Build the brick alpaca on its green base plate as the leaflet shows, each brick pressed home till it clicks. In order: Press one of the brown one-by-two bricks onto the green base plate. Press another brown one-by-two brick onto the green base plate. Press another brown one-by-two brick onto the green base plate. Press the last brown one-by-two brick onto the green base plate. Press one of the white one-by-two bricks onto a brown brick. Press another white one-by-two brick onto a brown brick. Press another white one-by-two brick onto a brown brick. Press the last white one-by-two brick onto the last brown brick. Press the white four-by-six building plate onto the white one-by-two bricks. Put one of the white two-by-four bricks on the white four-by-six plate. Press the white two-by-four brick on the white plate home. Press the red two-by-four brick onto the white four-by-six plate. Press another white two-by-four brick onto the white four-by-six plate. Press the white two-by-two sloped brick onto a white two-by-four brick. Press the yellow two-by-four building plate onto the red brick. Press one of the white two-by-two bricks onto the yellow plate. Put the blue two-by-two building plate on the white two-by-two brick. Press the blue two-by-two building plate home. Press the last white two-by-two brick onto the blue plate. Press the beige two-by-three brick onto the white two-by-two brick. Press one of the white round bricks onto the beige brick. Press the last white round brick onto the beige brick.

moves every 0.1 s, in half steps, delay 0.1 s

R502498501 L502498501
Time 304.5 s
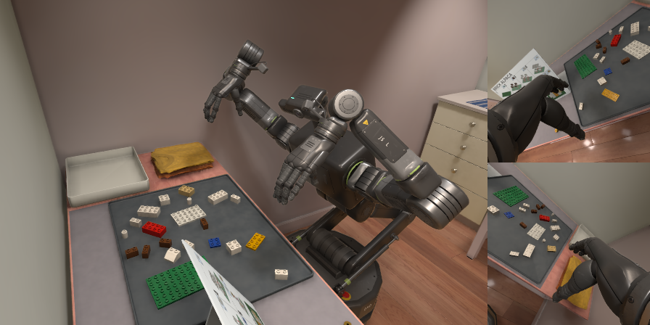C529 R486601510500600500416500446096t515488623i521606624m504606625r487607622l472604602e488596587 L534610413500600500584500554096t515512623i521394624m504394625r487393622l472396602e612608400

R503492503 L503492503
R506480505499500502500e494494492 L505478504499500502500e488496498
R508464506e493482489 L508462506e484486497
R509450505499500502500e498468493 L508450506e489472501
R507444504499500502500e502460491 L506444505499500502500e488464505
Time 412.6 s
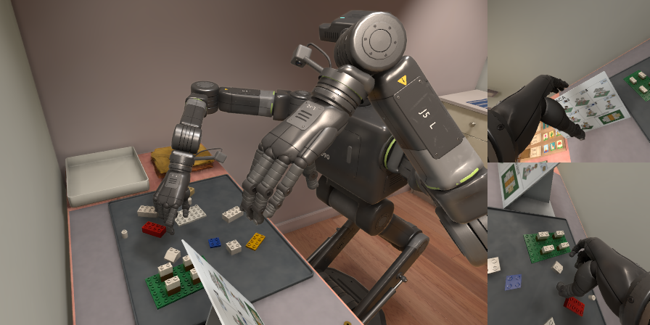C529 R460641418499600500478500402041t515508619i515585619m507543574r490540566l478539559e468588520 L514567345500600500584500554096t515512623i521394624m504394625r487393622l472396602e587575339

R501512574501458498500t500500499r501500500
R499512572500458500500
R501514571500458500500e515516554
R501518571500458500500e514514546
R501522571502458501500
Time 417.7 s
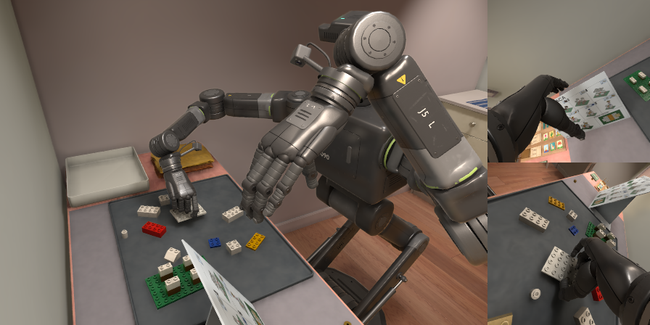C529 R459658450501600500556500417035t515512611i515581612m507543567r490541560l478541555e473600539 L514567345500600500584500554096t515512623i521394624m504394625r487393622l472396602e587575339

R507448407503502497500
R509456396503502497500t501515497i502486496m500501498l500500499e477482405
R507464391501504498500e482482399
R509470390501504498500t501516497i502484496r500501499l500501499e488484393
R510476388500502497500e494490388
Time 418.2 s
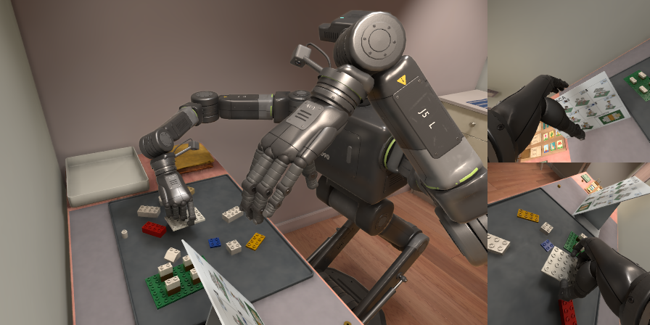C529 R461647425503600503554500416036t516512611i515581612m507545565r490542558l478541553e468596518 L514567345500600500584500554096t515512623i521394624m504394625r487393622l472396602e587575339

R510482388500502497500t500518496i502483495m500500499r500501498l500501499
R507488389500502497500
R508496394501502498500
R507504404501502498500
R506514427501502498500t501519496i503482495m500500499l500500499
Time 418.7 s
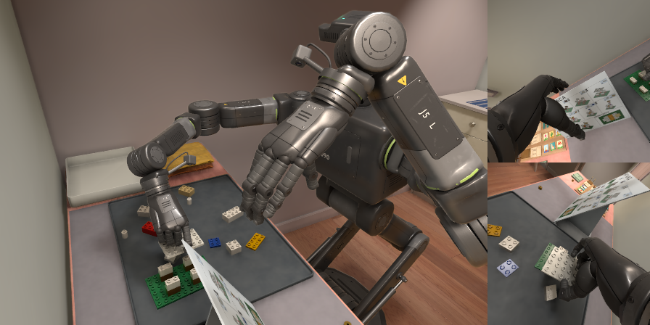C529 R463644398506600504553500415036t515512611i515581612m507545564r490543557l478542552e470595490 L514568345500600500584500554096t515512623i521394624m504394625r487393622l472396602e587575339

R504522454
R501522480
R501516496
R500508503e501500498
R500504503
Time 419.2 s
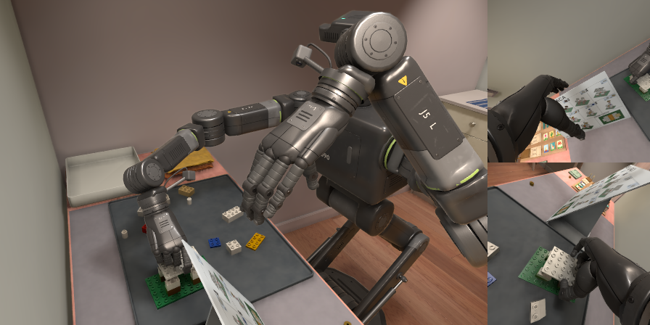C529 R464649389507600505552500415036t515512611i516581612m507545563r490543556l478542551e475598477 L514567345500600500584500554096t515512623i521394624m504394625r487393622l472396602e587575339

hold
hold
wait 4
R502498504
R501498506
R501498506
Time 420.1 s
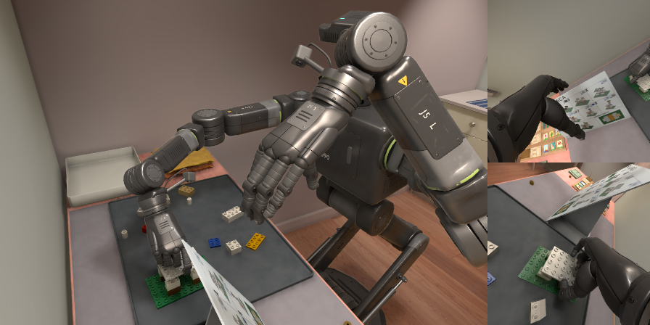C529 R464649389507600505552500415036t515512611i516581612m507545563r490543556l478542551e475597477 L514568345500600500584500554096t515512623i521394624m504394625r487393622l472396602e587575339

hold
hold
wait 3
R503500503500502500500
R503502503
R500508503
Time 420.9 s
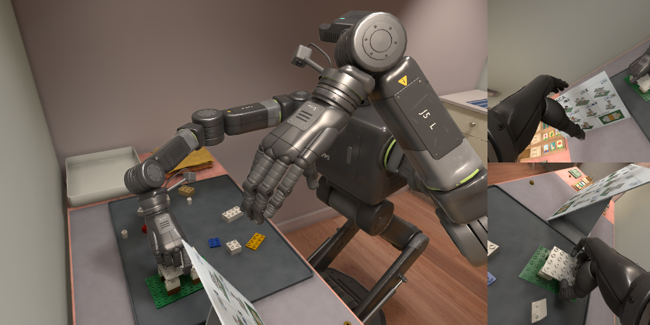C529 R464650389507600505551501414036t515512611i516581612m507545563r490543556l478542551e475598478 L514568345500600500584500554096t515512623i521394624m504394625r487393622l472396602e587575339

R500512503
R502512501
R502508501
R502506501
R500506503
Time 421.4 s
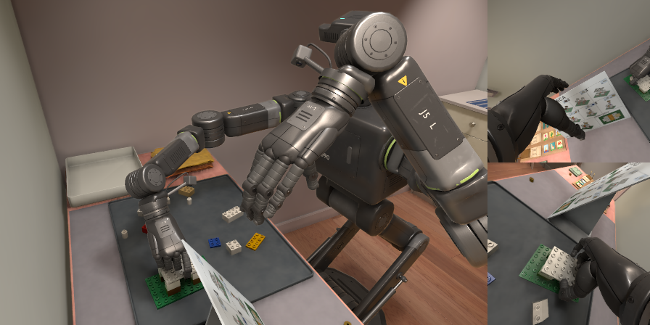C529 R464652389507600505551500414036t515512611i516581612m507545563r490543556l478542551e475599477 L514567345500600500584500554096t515512623i521394624m504394625r487393622l472396602e587575339

R500512503
R502518504
R502524504
R502530504
R502534504
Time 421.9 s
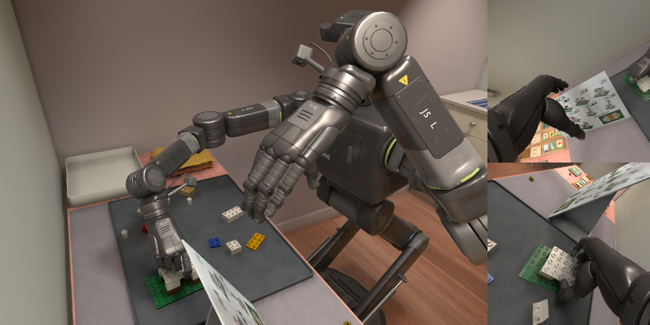C529 R464653389507600504551500414036t515512611i516581611m507545563r490543556l478542551e475600477 L515567345500600500584500554096t515512623i521394624m504394625r487393622l472396602e587575339

R502534504
R502534504
R502534504
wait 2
R502524504t500509500i500491499
R502516504t500501500i500500501
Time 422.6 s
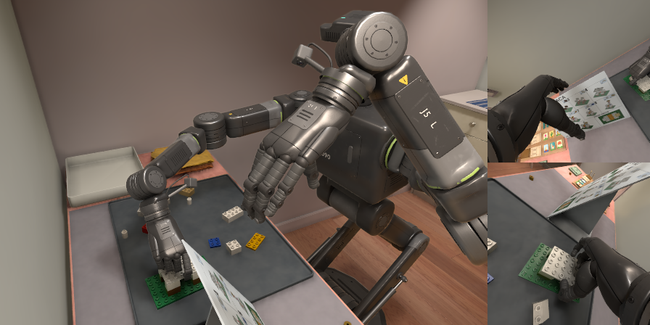C529 R464654389506600504551500414036t515512610i516582610m507545563r490543556l478542551e475601477 L515567345500600500584500554096t515512623i521394624m504394625r487393622l472396602e587575339

R502508504t500499502i500501502
R502500504t499499503i500502504
R502498504t499497505i500503505
Rt498496506i500503505
Rt500493510i500505510m500499504r500499502l501498502
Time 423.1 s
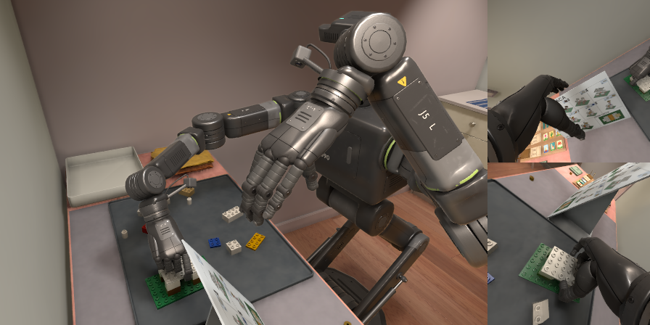C529 R464654389507600505551501414042t515508614i516585615m507545563r490543556l478542551e475600477 L514568344500600500584500554096t515512623i521394624m504394625r487393622l472396602e587575339

Rt500496508m500500506r500497504l500499503
Rt501499504i500502504m500500506r500498506l501498506
Rt499502501i499499500m500500506r500499504
Rt500501500m500499505r500500503l500500502
R500490503r500500502l500500502
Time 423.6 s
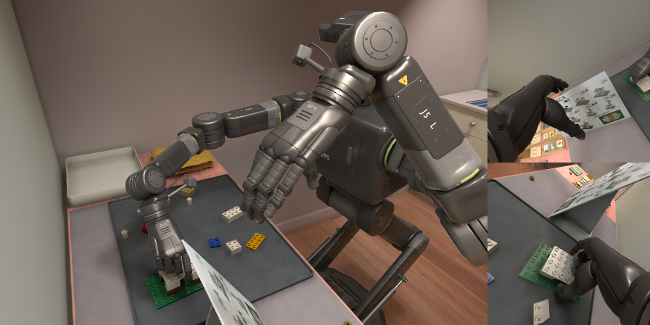C529 R464654389507600505551500414045t514506622i515589623m507544572r490540562l479539557e475600477 L514567345500600500584500554096t515512623i521394624m504394625r487393622l472396602e587575339

R500474503m500500502r500500502
R507460514r500500502l501499503e493474515
R516456531499498502500r500500502
R521462544499496502500
R521476541
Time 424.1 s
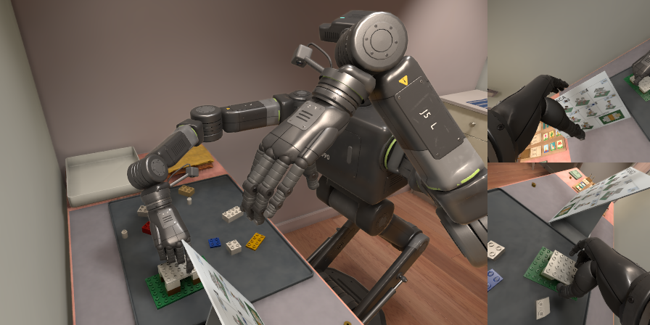C529 R466647392506600504552500415046t515505622i515589623m507544574r490540565l479539560e473596481 L514567344500600500584500554096t515512623i521394624m504394625r487393622l472396602e587574339

R514486527500498500500
hold
hold
hold
hold
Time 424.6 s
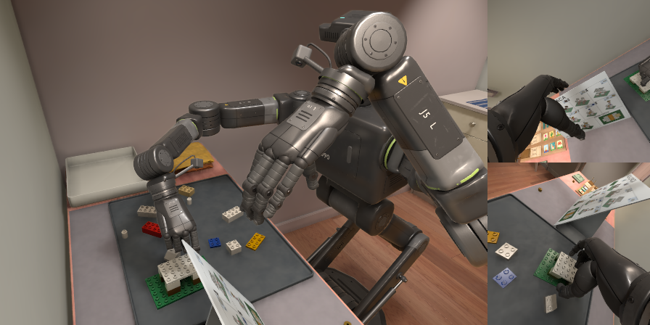C529 R468644397506600504553501415046t515505622i515589623m507544574r490540566l479539560e471595488 L514568345500600500584500554096t515512623i521394624m504394625r487393622l472396602e587575339

Rt498500500
Rt499498501i501502501m499500505
Rt500493502i504507503m499501521
Rt501489502i505512502m498522542
Rt502485500i506511501m500555545
Rt501489499i506510499m501554530
Rm502542510
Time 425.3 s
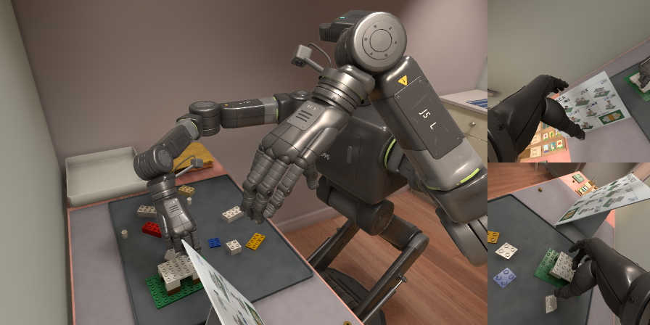C529 R468645397506600504553501415083t515491624i521602625m505576623r490540566l479539560e471595488 L514567345500600500584500554096t515512623i521394624m504394625r487393622l472396602e587575339

Rm501519500
hold
hold
R505484509t500510502i500492502m500495500
R509470520499498502500t500516501i500488501m500488500
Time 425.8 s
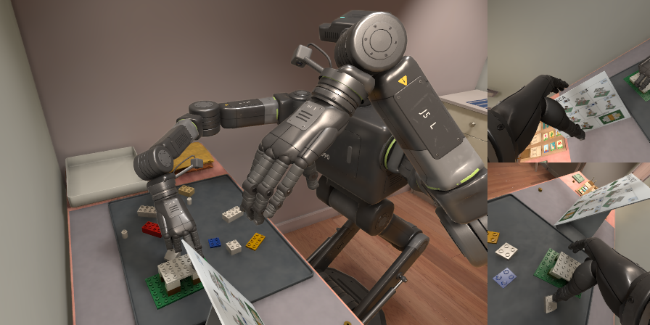C529 R468645397506600504553501415096t515488623i524606624m506606625r490540566l479539560e471595488 L514567345500600500584500554096t515512623i521394624m504394625r487393622l472396602e587575339

R521466546499494502500t500516501i500486501m500488500
R535476574499492502500t500512500i500490500m500488500e487486578
R545486593497492503500t500511500i500489500m500488500e489488600
R550494602497492503500t500507500i500489500m500488500e494494607
R552502606499490502500t500506500m500495500e501502605
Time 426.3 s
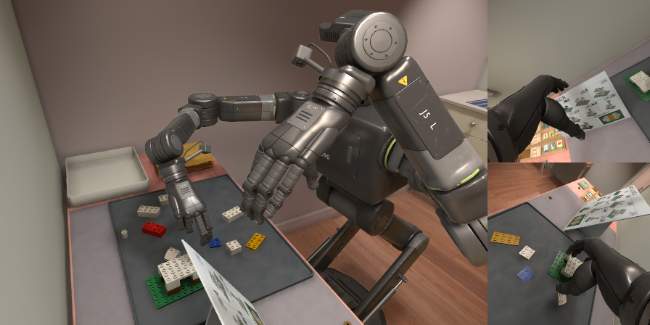C529 R474639409504600503557501418067t515507624i524589626m506589625r490540566l479539560e468591502 L514567345500600500584500554096t515512623i521394624m504394625r487393622l472396602e587575339

R550508602497490500500m500495500e508506600
R550514602497492500500t500507500l500500499e513508600
R550520602499492502500t499500500m500498500l500501500e520510598
R550526599499490502500t500505499i500496499m500497499l500500499e525512594
R548532595499490502500t500498500i500499500m500499500l500500501
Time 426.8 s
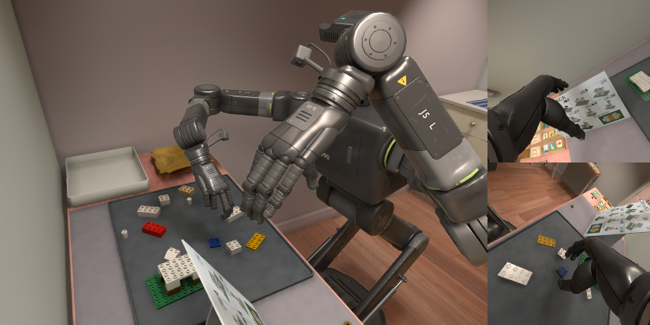C529 R487642438501600501563500423050t515515624i524581626m506581625r490540566l479539559e471593534 L514567345500600500584500554096t515512623i521394624m504394625r487393622l472396602e587574340

R541540581500492500500t500498500
R533542564500494500500i500502500m500501500
R519540539500494500500
R510532519l500500499
R503518505
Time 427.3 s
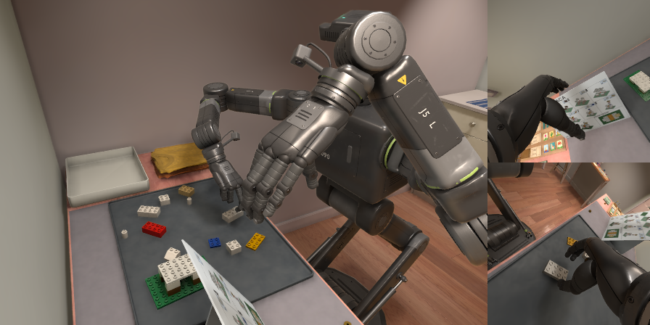C529 R494652454500600500568500427052t515513624i524580625m506580625r490540566l479539560e476597546 L514567345500600500584500554096t515512623i521394624m504394625r487393622l472396602e587575339

R502506501
hold
hold
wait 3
R501498498
hold
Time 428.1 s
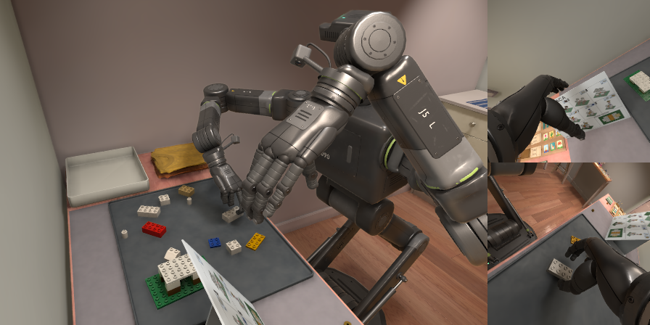C529 R494654454500600500568500427052t515513624i524580625m506580625r490540566l478539559e476597546 L514567345500600500584500554096t515512623i521394624m504394625r487393622l472396602e587575339

hold
hold
R503508500499500502500t500505500i500495500m500495500
R501518498
R501526498t500505500i500495500
R501524498t500504500i500495500m500496500
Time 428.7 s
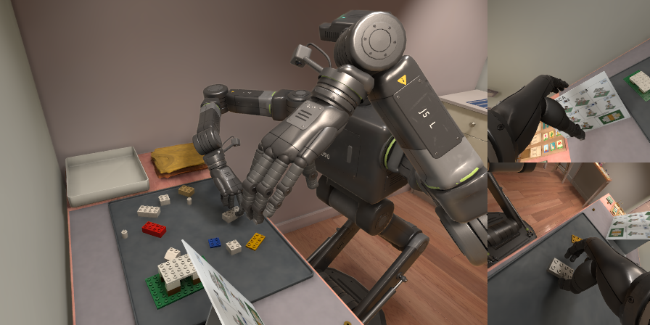C529 R494657453500600500568500427043t515518624i524576625m506576625r490540566l478539559e476599546 L514567345500600500584500554096t515512623i521394624m504394625r487393622l472396602e587575339

R502518501t500504500i500496500m500496500
R502510501t500504500i500496500m500496500
R502504501t500504500i500496500m500496500
Rt500504500i500496500m500496500
Rt500504500i500496500m500496500
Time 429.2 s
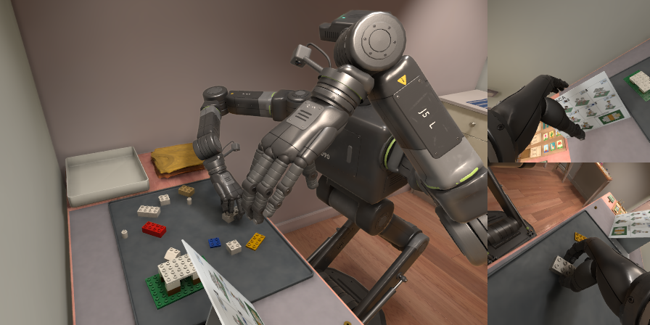C529 R494660454500600500568500427031t515523624i524569625m506570625r490540566l478539559e476600545 L514567345500600500584500554096t515512623i521394624m504394625r487393622l472396602e587575339

Rt500504500i500496500m500496500
Rt500499500i500501500m500496500
Rt501511498i499496499m500496499r500500499
Rt502523493i498490497m500491496r500500497l501501498
Rt503533488i498485495m500488494
Rt503530489m499487494r500500497l501501497
